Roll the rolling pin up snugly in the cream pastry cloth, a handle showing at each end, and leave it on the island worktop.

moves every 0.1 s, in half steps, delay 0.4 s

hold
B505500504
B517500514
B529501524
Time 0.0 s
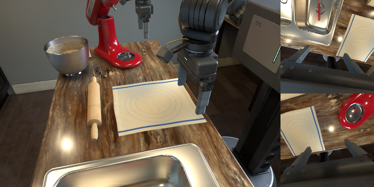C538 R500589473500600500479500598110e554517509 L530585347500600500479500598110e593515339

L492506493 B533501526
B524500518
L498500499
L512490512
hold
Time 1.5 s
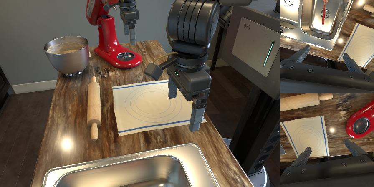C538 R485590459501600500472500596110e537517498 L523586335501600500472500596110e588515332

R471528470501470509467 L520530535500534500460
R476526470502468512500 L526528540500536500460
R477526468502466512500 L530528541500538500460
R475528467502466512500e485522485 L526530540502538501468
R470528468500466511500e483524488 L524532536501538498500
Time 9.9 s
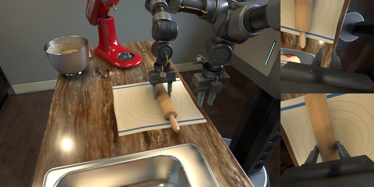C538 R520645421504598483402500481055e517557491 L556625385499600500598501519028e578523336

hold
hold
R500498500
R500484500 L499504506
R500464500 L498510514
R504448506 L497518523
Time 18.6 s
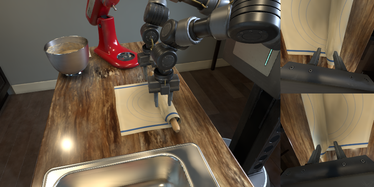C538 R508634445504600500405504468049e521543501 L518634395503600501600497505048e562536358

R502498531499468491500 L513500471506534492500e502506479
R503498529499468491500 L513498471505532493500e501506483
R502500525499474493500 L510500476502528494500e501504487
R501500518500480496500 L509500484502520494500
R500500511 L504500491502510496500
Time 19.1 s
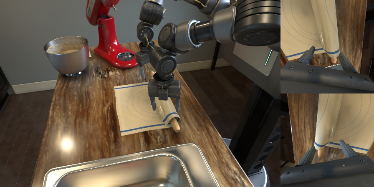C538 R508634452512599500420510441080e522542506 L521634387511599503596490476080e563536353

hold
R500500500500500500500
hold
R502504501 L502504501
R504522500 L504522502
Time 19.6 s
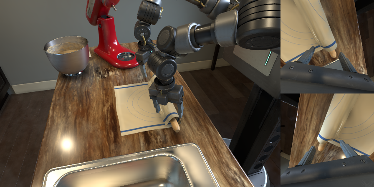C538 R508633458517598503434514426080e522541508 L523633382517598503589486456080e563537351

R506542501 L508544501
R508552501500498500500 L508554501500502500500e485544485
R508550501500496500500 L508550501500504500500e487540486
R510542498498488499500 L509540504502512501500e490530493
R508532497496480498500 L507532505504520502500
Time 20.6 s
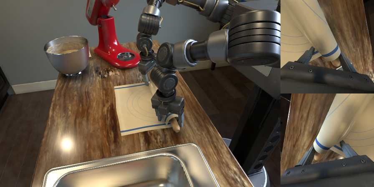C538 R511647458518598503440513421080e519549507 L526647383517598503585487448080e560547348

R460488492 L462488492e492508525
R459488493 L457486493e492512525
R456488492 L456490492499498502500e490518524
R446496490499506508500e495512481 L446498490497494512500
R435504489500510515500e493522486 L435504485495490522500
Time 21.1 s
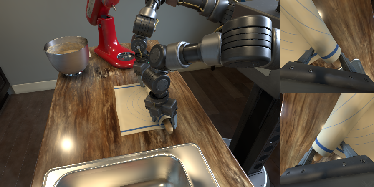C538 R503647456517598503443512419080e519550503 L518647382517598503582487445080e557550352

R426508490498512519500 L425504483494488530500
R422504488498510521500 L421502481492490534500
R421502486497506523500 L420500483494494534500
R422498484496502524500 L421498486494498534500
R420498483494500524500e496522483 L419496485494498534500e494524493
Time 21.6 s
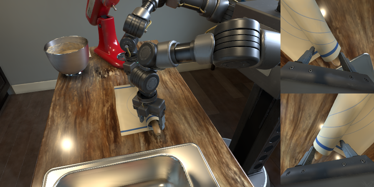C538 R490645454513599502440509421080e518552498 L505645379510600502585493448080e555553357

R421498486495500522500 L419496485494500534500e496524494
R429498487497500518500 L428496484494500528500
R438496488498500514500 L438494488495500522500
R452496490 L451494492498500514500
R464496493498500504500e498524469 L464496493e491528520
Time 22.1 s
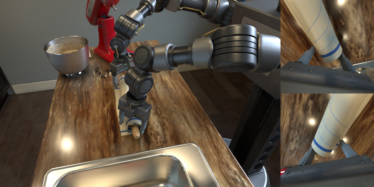C538 R470645450493600498436494424080e517556492 L484645375480598496587516452080e554557357

R481498494e498520484 L480498496e494522515
R494500499
R500498500
hold
hold
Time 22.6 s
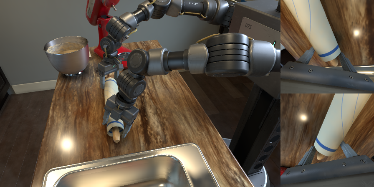C538 R454645447484599496437487424080e516562484 L469644372464593493583528452080e552564361

hold
hold
hold
R504478502500500500515 L508478501500500500515
R508454501 L518456503
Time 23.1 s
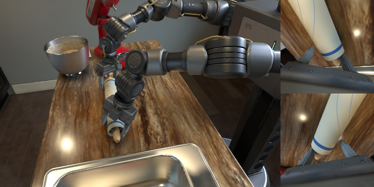C538 R454645447483599496437486424080e516562483 L469644372464593493583529452080e552564361

R514434502 L526436505
R522430505 L532432507
R534424508 L543426507
R548424510 L554424510
R562422514 L564420512
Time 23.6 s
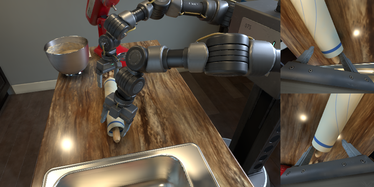C538 R454641447484599496437486424095e517559484 L470640372464593493583528452092e553560359

R567424511e526432550 L569424512
R559438510e528434536 L561436511
R543456507 L544454508
R520478504 L522478505
R504494502 L504494502
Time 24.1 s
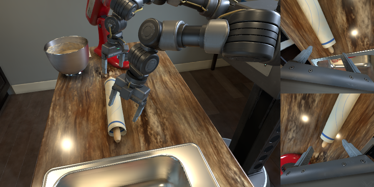C538 R464622449483599496437486424095e520545494 L482621374464593493583529452095e560544350

L497502501499500497500
hold
hold
hold
hold
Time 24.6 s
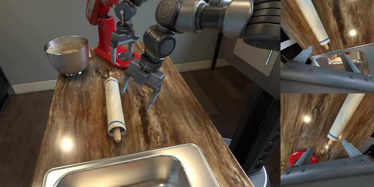C538 R474611451483599496437486424095e525535501 L491610376464593493583529452095e565536345

hold
hold
hold
hold
hold
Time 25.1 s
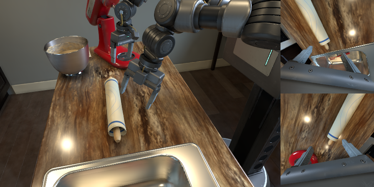C538 R474611451484599496437486424095e525535500 L491610376465593493583528452095e565536346

hold
hold
hold
hold
hold
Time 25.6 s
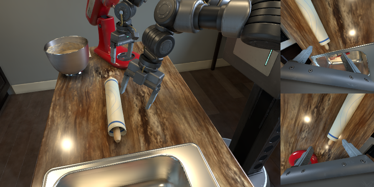C538 R474611451484599496437486424095e525535500 L491611376465593493583528452095e565536346

hold
hold
hold
hold
hold
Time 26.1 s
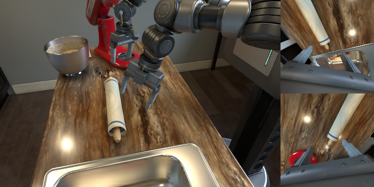C538 R474611451484599496437486424095e525535500 L491611376465593493583528452095e565536346

done
